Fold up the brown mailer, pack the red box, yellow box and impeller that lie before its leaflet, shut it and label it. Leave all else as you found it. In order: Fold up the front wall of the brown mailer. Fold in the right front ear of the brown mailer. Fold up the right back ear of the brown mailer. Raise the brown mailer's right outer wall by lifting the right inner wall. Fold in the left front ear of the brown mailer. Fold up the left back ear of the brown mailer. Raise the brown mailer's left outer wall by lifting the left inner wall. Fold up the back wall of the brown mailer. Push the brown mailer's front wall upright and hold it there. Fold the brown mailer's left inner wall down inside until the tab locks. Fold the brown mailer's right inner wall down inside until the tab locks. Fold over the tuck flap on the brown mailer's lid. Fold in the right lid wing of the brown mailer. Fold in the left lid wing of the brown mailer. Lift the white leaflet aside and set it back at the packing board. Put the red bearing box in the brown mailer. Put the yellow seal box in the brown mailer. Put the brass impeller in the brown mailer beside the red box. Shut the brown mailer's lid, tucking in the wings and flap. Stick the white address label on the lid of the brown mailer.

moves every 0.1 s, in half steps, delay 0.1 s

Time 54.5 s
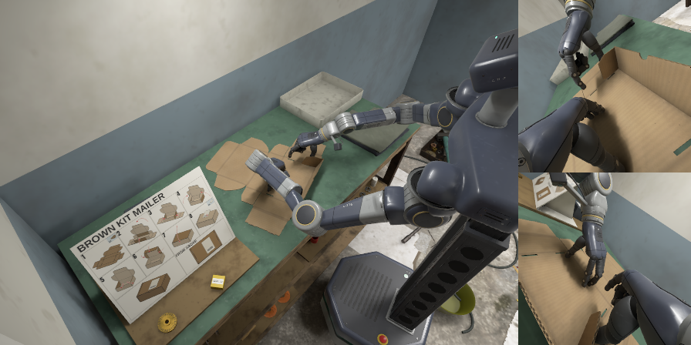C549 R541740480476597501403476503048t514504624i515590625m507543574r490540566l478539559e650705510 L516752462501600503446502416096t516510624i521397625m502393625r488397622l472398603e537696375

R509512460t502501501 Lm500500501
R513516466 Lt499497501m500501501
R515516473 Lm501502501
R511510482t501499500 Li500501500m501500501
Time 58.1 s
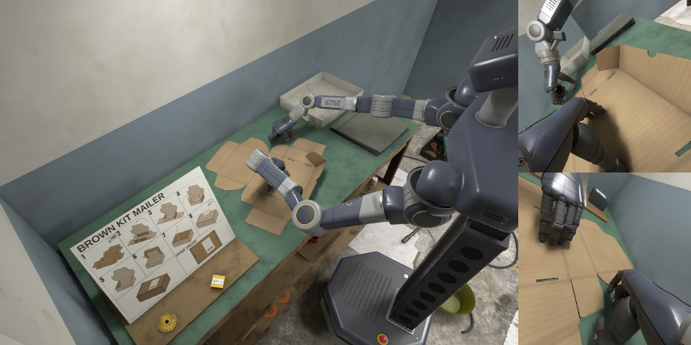C549 R522755519491600498405491470029t516517607i516578608m507543575r490540566l479539560e622693506 L516752462500600502447502415096t516510624i521400626m503394624r488397622l472398603e537696375

R493508484
R493504480 Lt499498501
R493502484 Lt499496501m501504501
R495498486t502500500 Lt499495501i499500500
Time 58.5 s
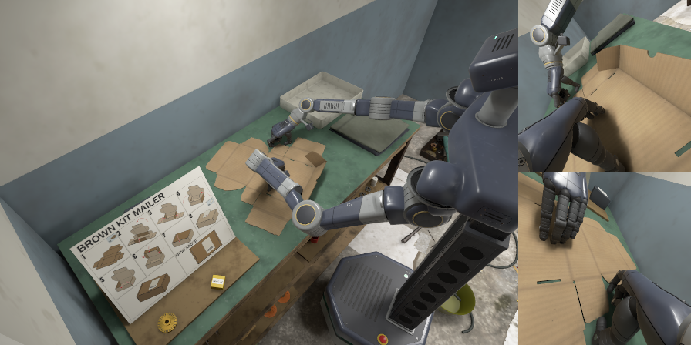C549 R521756517491600498405491470029t514516607i516578608m507543575r490540566l479539560e621694505 L516752462500600502447502415096t516510624i521400626m503394624r488397622l472398603e537696375

R494488488 Lt499490502i500502500m501505501
R494478488 Lt499487503i500503501m501505502
R493466486t505501499 Lt499490503i500501501m501504502
R491460480 Lt499492502
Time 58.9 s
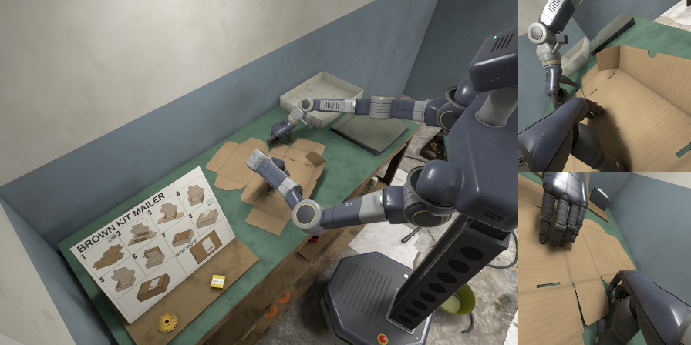C549 R520753516491600498405491470031t512515608i516578608m507543575r490540566l479539560e622693507 L516752463500600502447502415096t516511624i521400626m503394624r488397622l472398603e537696375

R489458474t506502498 Lt499494502i500499500
R483458465t507503498e494478508 Lt499495501m501503501
R480462455 Lt499496501
R474470445t507502498
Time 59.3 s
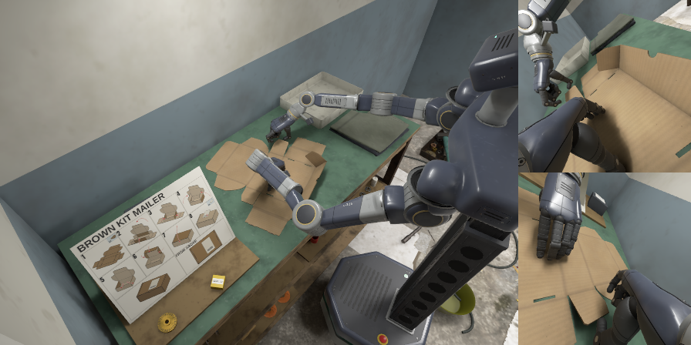C549 R518744513491600498405491470029t515516607i516578608m507543575r490540566l479539560e622688509 L516752463500600502447502415096t516511624i521400626m503394624r488397622l472398603e537696375

R472486441 Lt500493502m501504502
R470504439 Lt500494502
R472522441t502498500 Lt500495502m501504502
R474536447t500496501 Lt500497501
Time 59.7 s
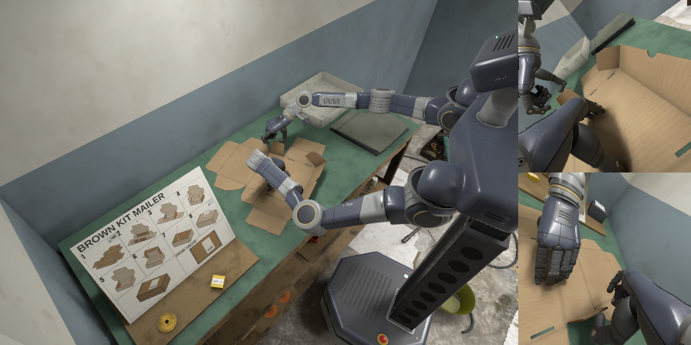C549 R512739501491600498405491470025t520520605i516578608m507543575r490540566l479539560e617687506 L516752462500600502447502415096t515510624i521399626m503393624r488397622l472398603e537696375

R478542453e477510477 Lt500495501
R480534455t498497501 Li500501500
R483534463t497497500 Lt499491502i500502501m500505502
R487534473t497498500 Lt499493502
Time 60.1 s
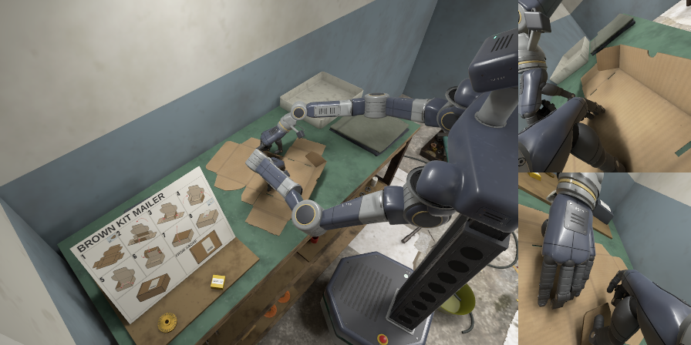C549 R508747491492600498405491470029t519516607i516578608m507543575r490540566l479539560e612690501 L516752462500600502447502415096t516510624i521399626m503394624r488397622l472398603e537696375

R491532484t497499500 Lt499495501i500501500
R494524490 Li499500500m501504501
Lt499497501
R502488502t499500499 Li500499500
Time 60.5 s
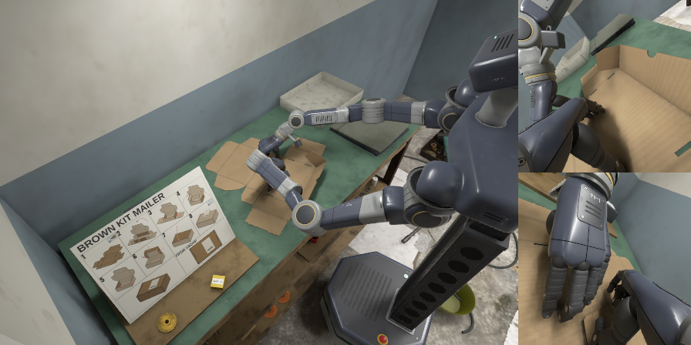C549 R506753487491600498405491470030t516515607i516578608m507543575r490540566l479539560e610692498 L516752462500600502447502415096t516510623i521399626m503394624r488397622l472398603e537696375

R504462506
R512444504 Lt500497501
R522438501t500500499 Lt500495501i500501500
R534432497t501500500e532474541 Lt500490502i500503501m501505502
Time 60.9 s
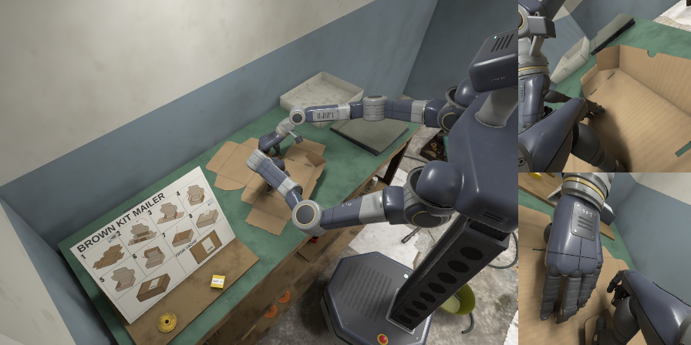C549 R508744488491600498405491470030t515516607i516578608m507543575r490540566l479539560e614688503 L516752462500600502447502415096t516510624i521399626m503394624r488397622l472398603e537696375

R546430492t501500500e538468545 Lt499488503i500504501m501506502
R538448493 Lt499491503i500502501m501505502
R518478497 Lt499493502i500501500
Lt500495501m501504502
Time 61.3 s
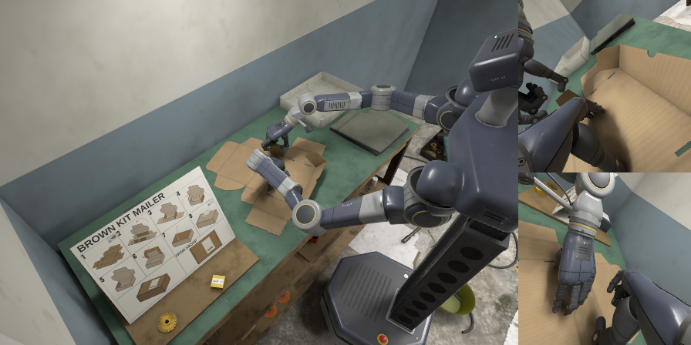C549 R515732487491600498405491470029t516516607i516578608m507543575r490540566l479539560e621684510 L516752462500600502447502415096t515509624i521399626m503394624r488397622l472398603e537696375

Lt500496501i500499500
Lt500494502i500499500m501504502
Lt499491502i500501500m501505501
Lt499493502i500501500m501504501
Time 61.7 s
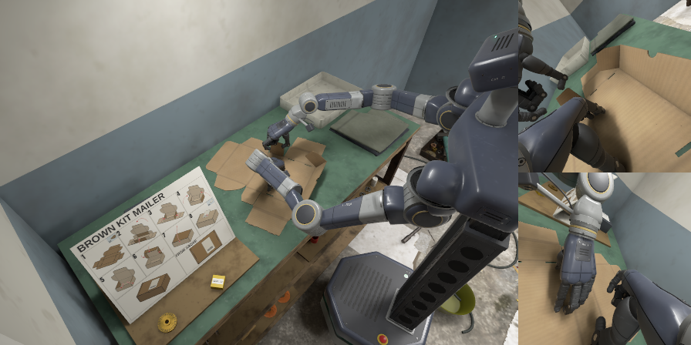C549 R515732487491600498405491470029t516516607i516578608m507543575r490540566l479539560e621684510 L516752462500600502447502415096t516510624i521400626m503394624r488397622l472398603e537696375

R500500498
Lt499496502i500499500
Lt500496501
Lt500497501
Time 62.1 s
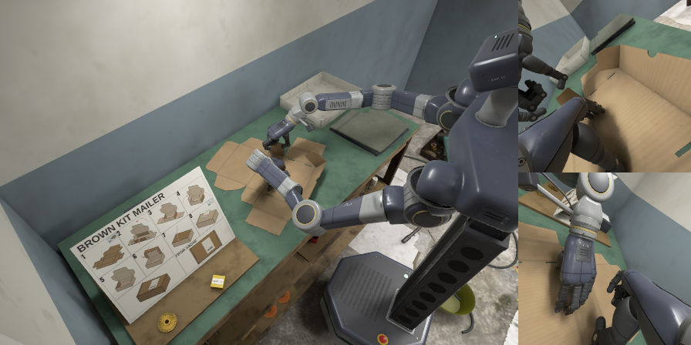C549 R515732487491600498405491470029t516516607i516578608m507543575r490540566l479539560e620684510 L516752462500600502447502415096t515510624i521399626m503394624r488397622l472398603e537696375

hold
R508502504500498500500 Lt499498501i500499500m501503502
R541506526500486500500
R576510547500474500500
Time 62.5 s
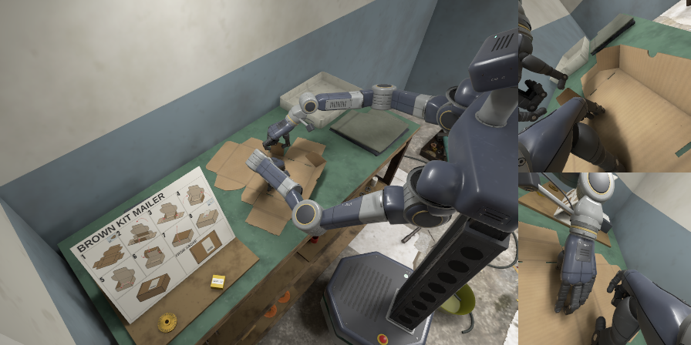C549 R517732487491600498406491468029t516516607i516578608m507543575r490540566l479539560e624685511 L516752462500600502447502415096t516510624i521399626m503394624r488397622l472398603e537696375

R592510557498468500500e573524527 Lt499493502i500501501m501505502
R592510557498466498500e567518521 Lt500489503i500503501m501506502
R590510555500466498500e562516514 Lt500492502i500502500m501505501
R590512555500468498500e558512512 Lt500493501i500501500
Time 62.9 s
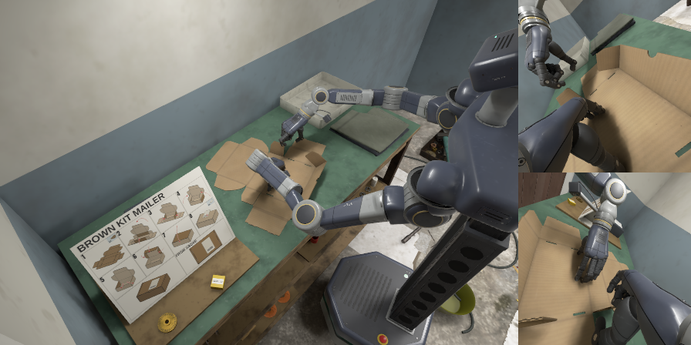C549 R537734500492600496415491447029t516516607i516578608m507543575r490540566l479539560e639690516 L516752462500600502447502415096t516510624i521399626m503394624r488397622l472398603e537696375

R590512555500468500500 Lt499495501m501504501
R590512555500468500500 Lt500492502m501504502
R588514553500468498500 Lt500494502i500499500
R580520549500470498500e528498505 Li500498500
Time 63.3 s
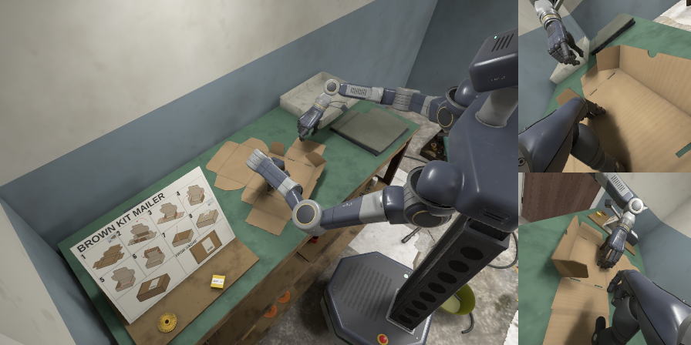C549 R556737511493600494430491429029t516516607i516578608m507543575r490540566l479539560e651692517 L516752463500600502447502415096t516511623i521401626m503394624r488397622l472398603e537696375

R555538532500480498500e514504501 Lt499496501
R527558517500490498500e500516492 Lt499494502
R508572504e490524488 Lt500489503i500502501m501505502
R500572498 Lt500486503i500504501m501506502
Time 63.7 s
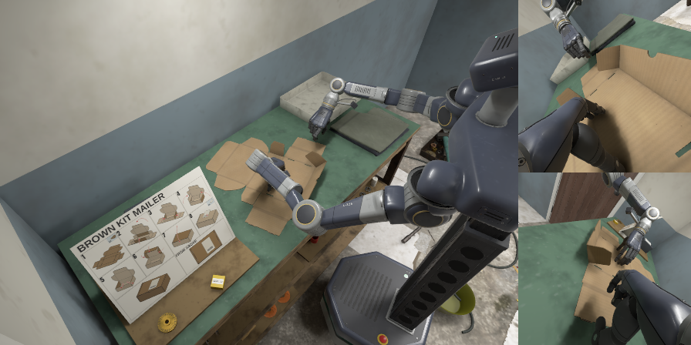C549 R567747518494600493440491420029t516516607i516578608m507543575r490540566l479539560e653695516 L516752462500600502447502415096t515510624i521400626m503394624r488397622l472398603e537696375

R498554496 Li500503501
R498530496 Lt500490502i500502500m501505501
R492510488 Lt499493502i500501500
R491502482 Lt499494501i500499500
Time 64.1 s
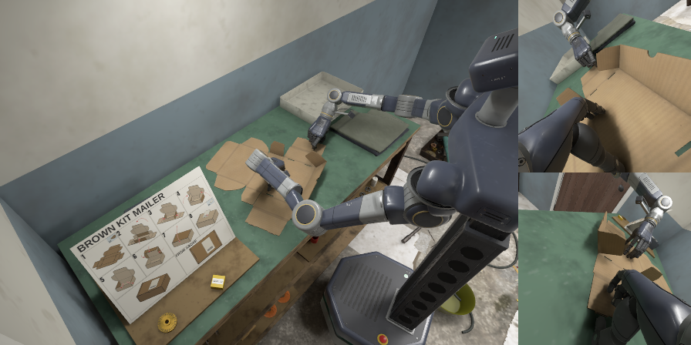C549 R566756517494600493440491421029t516516607i516578608m507543575r490540566l479539560e651699514 L516752462500600502447502415096t516509624i521401626m503394624r488397622l472398603e537696375

R491504482 Lt500495501m501504501
R493502484 Lt500496501i500497499
R495494486
R494484488t501503499 Lt500496501
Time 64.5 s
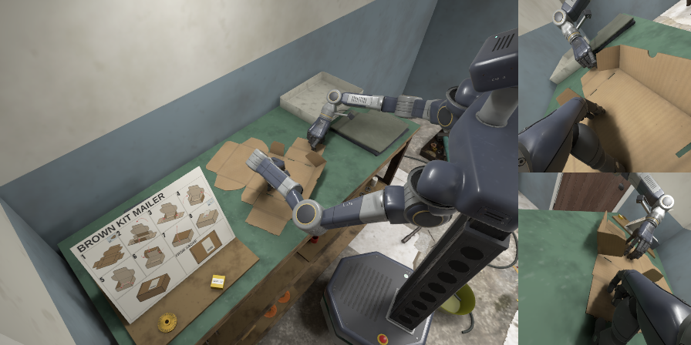C549 R566756515495600494440492421032t515514607i516578608m507543575r490540566l479539560e652699514 L516752463500600502447502415096t516511623i521401626m503395624r488397622l472398603e537696375

R493472486 Lt499496501m501502502
R493466482t501504498 Li500496499
R491462478t501505498e498484510
R487460471t501506497 Lt499497501
